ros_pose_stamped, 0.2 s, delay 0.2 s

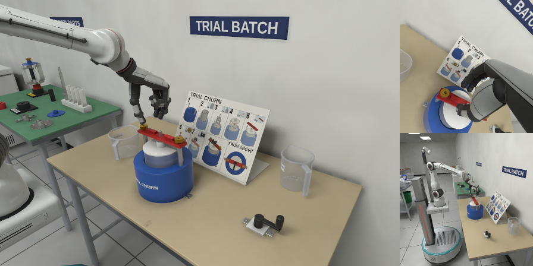R 520 -184 283, 0 0 -100, 100 -7 0, 47, tips 22 32 177, 34 100 178, 9 100 178, -14 57 94, -30 55 85. Base. Camera -45 -884 641, 69 58 -44, 63 -77 -3
pose: {position: {x: 0.5199, y: -0.1843, z: 0.2830}, orientation: {x: -0.733, y: -0.680, z: 0.001, w: 0.002}}
gripper: {position: 0.0467}
thumb: {thumb_x: 0.0216, thumb_y: 0.0323, thumb_z: 0.1768}
index: {index_x: 0.0341, index_y: 0.1002, index_z: 0.1784}
middle: {middle_x: 0.0090, middle_y: 0.1003, middle_z: 0.1782}
ring: {ring_x: -0.0140, ring_y: 0.0572, ring_z: 0.0937}
little: {little_x: -0.0304, little_y: 0.0552, little_z: 0.0848}
base: {forward: 0.0000, left: 0.0000, turn_left: 0.000}

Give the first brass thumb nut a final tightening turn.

pose: {position: {x: 0.5197, y: -0.2808, z: 0.2767}, orientation: {x: -0.668, y: -0.744, z: 0.000, w: 0.003}}
gripper: {position: 0.0464}
thumb: {thumb_x: 0.0215, thumb_y: 0.0324, thumb_z: 0.1768}
index: {index_x: 0.0341, index_y: 0.1006, index_z: 0.1784}
middle: {middle_x: 0.0091, middle_y: 0.1009, middle_z: 0.1780}
ring: {ring_x: -0.0141, ring_y: 0.0579, ring_z: 0.0930}
little: {little_x: -0.0302, little_y: 0.0552, little_z: 0.0848}
base: {forward: 0.0000, left: -0.0002, turn_left: 0.000}
